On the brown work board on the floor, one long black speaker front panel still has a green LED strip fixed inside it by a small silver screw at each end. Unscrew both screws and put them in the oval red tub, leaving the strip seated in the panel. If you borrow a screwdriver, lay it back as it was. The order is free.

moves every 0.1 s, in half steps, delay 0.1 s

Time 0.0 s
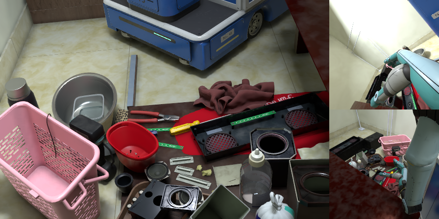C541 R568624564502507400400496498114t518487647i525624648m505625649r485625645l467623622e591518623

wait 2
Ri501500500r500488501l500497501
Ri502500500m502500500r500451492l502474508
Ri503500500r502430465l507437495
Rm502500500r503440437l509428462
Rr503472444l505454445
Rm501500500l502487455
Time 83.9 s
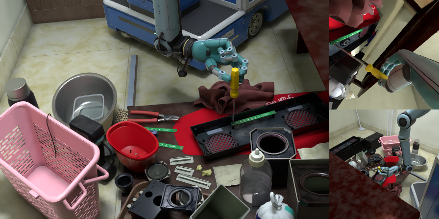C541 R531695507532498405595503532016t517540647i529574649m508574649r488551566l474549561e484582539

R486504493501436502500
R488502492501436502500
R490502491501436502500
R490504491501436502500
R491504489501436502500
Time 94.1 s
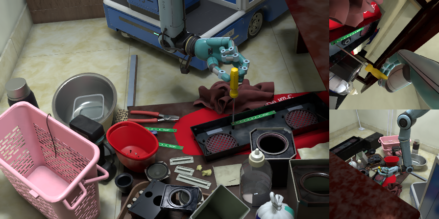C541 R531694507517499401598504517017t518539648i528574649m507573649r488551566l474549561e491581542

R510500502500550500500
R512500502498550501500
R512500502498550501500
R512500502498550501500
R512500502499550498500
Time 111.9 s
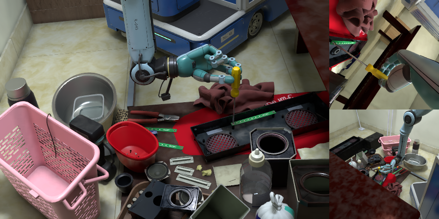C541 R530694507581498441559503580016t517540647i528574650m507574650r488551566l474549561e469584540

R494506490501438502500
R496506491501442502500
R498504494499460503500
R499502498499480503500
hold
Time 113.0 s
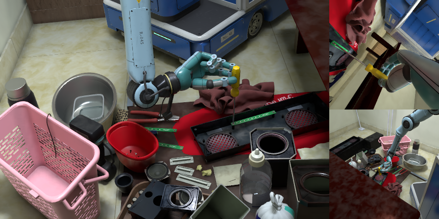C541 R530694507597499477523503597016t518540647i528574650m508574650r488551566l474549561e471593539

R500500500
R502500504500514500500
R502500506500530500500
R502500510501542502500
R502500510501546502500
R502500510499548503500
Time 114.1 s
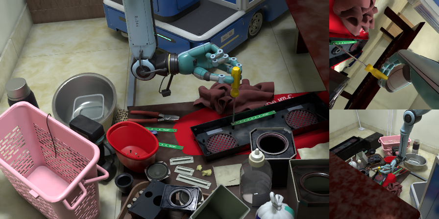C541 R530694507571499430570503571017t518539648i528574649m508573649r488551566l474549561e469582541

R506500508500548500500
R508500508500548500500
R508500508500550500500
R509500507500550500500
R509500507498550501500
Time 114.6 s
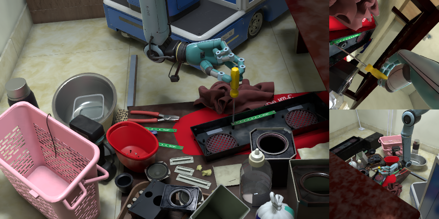C541 R530694507542500409591503542017t518539648i528573649m508573649r488551566l474549561e477580543

R509500505498550501500
R509500505498550501500
R510500504499550498500
R510498504499550498500
R510500504498550501500
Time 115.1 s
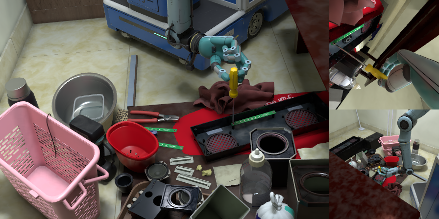C541 R531694507506500400600503506017t519539648i528573649m508573649r488551566l474549561e497581547

R510500502498550501500m499486494
R511500500498550501500
R511500500500550500500
R513500501500550500500
R513498499497550499500
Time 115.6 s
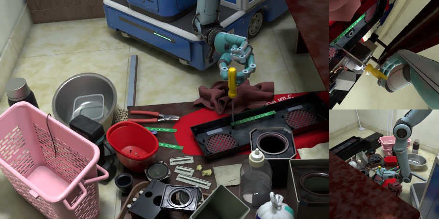C541 R531694507471499404596504471017t519538648i528573649m508573649r488551566l474549561e523581556

R513500499497550499500
R513500499500552500500
R514498496500552500500
R514498496500550500500
R511500495499548498500
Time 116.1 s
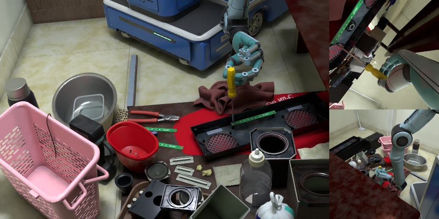C541 R531694507438499422578504438017t519539648i528573649m508573649r488551566l474549561e544581567

R509500496499534498500
R508500499499520498500t504531487m499487494
hold
hold
hold
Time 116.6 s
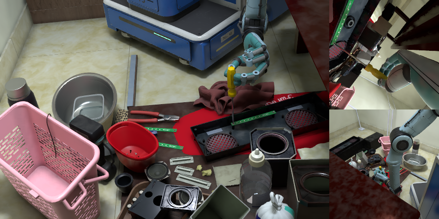C541 R531694508424499435565503424016t519539648i528573649m508573649r488551566l474549561e552581572

R499504498500500500500
R499508498500496500500
R496506502500480500500
R492506506500460500500
R489506509501446502500
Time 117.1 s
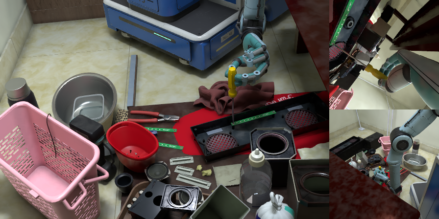C541 R532694507428499430570503428016t518539648i528573649m508573649r488551566l474549561e551581571

R487506510503440501500
R487506510502438499500
R486506508502436499500
R486506508500436500500
R485506506500436500500
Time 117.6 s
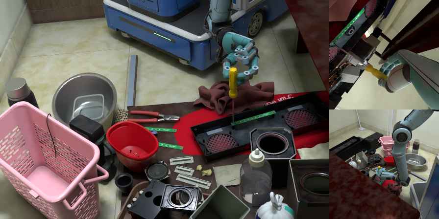C541 R531694507465499406594504465016t517540647i528574649m508574649r488551566l474549561e533582561

R483506507502436499500
R485506506502436499500
R484506504502436499500
R486506502500434500500
R486506502501434502500
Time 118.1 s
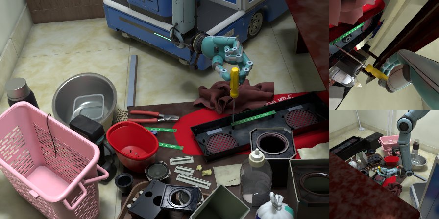C541 R531694507509499400600503509016t517540647i528574650m508574649r488551566l474549561e501582549

R485504500501434502500
R485504500503436501500
R485504495503436501500
R487506495501436502500t507529489m499485493
R489506494501436502500
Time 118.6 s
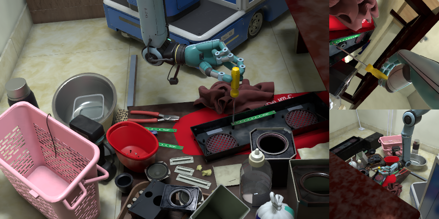C541 R530694507557498418582503557016t517540647i528574650m508574649r488551566l474549561e473582543

R491506493501436502500
R491506493501436502500
R492506490501436502500
R492506490501436502500
R494506490501436502500
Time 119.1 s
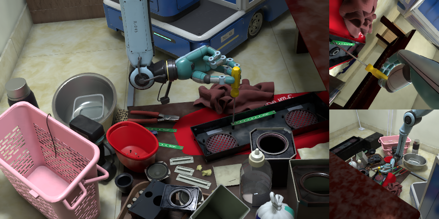C541 R530694507586498448552503586016t518540647i528574650m508574649r488551566l474549561e468585541

R494504492501440502500
R498504494501460502500
R500502500
hold
hold
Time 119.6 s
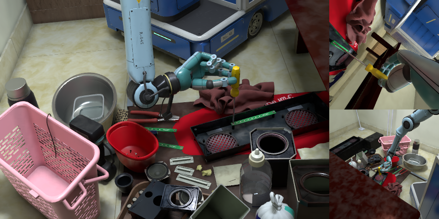C541 R530694506597498477523503597016t518540647i528574650m508574649r488551566l474549561e471593540

hold
R501502502
hold
R500500504501508502500
R500500506500524500500
R502500510500536500500
R503502512500544500500
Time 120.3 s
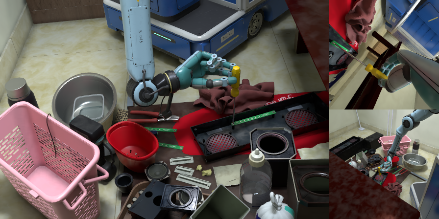C541 R530694507596499472528503596016t519540647i528574650m508574649r488551566l474549561e470591540

R502500510501546502500
R502500510501548502500
R504500509500548500500
R505500511500548500500
R506502510500548500500
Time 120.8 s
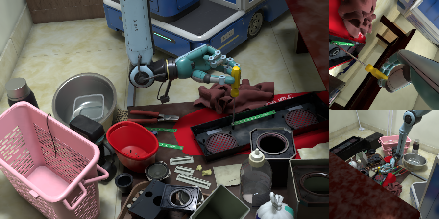C541 R530694507581499441559503581017t519539648i528574649m508573649r488551566l474549561e469583541

R506500508500548500500
R506500508500548500500
R506500508500550500500
R508500508500550500500
R508500508500550500500
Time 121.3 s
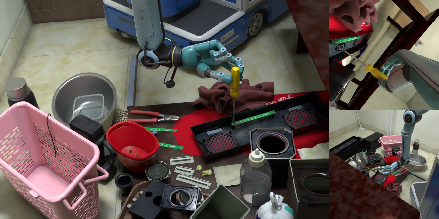C541 R530694507554499416584503554017t519539648i528573649m508573649r488551566l474549561e474580543

R509500507500548500500
R509500505498548501500
R509500505498550501500
R510500504497550499500
R510500504499550498500
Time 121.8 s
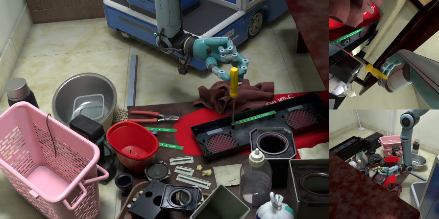C541 R530694507521500402598504521017t519539648i528573649m508573649r488551566l474549561e490580546

R510500504499550498500
R510500504500550500500
R512500502498550501500
R512500502498550501500t505531487m499487494
R512500502498550501500
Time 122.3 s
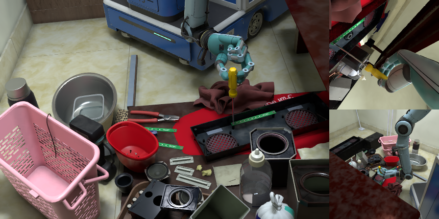C541 R531694507485500401599504485017t519538648i528573649m508573649r488551566l474549561e515581554

R513500499500550500500
R513498499499552498500
R513500499499552498500
R513500499500552500500
R514500496500550500500
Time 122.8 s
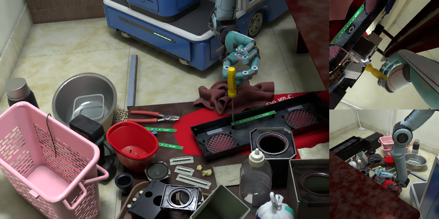C541 R531694507450499413587504450016t519539648i528573649m508573649r488551566l474549561e538581565

R513500495500550500500
R511500495499542498500
R508500499499526498500
hold
R504500500500504500500
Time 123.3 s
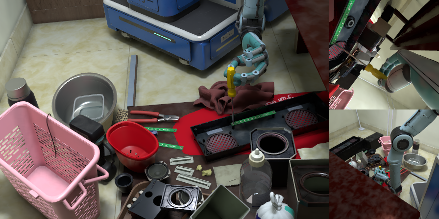C541 R531694508425499433566504425016t519539648i528573649m508573649r488551566l474549561e551580572

hold
hold
hold
R500504500
R498506501500498500500
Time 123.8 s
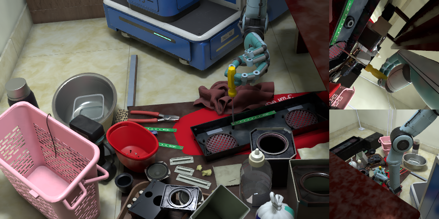C541 R532694508424499435565504424016t519539648i528573649m508573649r488551566l474549561e551580572

R496506502500480500500
R492506506500460500500
R488504507500446500500
R487504510500440500500
R487504510500438500500
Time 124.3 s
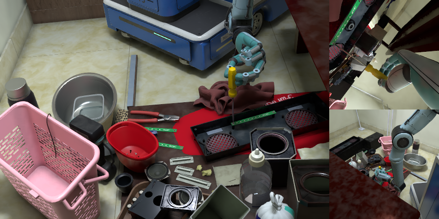C541 R531694507445499417583504445016t518539647i528573649m508573649r488551566l474549561e542581567

R486506508502436499500
R485506506502436499500
R485506506502436499500
R485506506500436500500
R485504506500436500500
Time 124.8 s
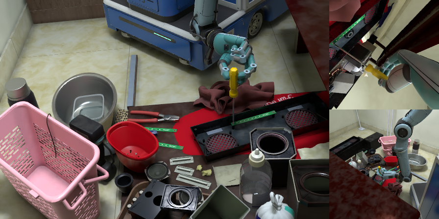C541 R531694507482499402598504482016t517540647i528574649m508574649r488551566l474549561e521582556

R484504504500436500500
R486504502502436499500
R485504500502436499500
R486504497500434500500
R486504497501434502500
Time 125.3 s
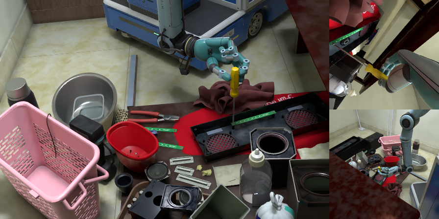C541 R531694508528498404596503528016t517540647i528574649m508574649r488551566l474549561e489581547

R485504495501436502500
R487504495501436502500
R488504492501436502500
R490504491501436502500
R490504491503436501500
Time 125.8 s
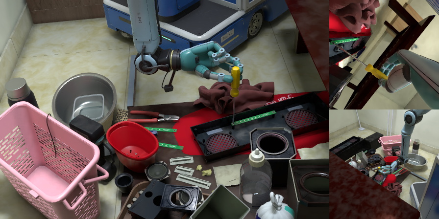C541 R530694507568498427573504568016t518540647i528574650m508574649r488551566l474549561e471582543

R492504490501436502500
R494504490501436502500
R495504489501438502500
R495504489501442502500
R497502493501460502500
